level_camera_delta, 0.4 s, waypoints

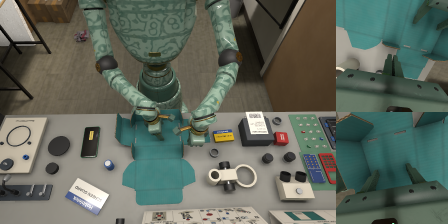R -34 887 443, 25 97 1, 5 0 -100, 74. L 91 821 358, -14 99 -2, -5 1 100, 4. Base. Camera 1683, 0 85 52, 100 0 0

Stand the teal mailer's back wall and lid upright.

R500506501501500500501 L477489503502500487580 B500500500
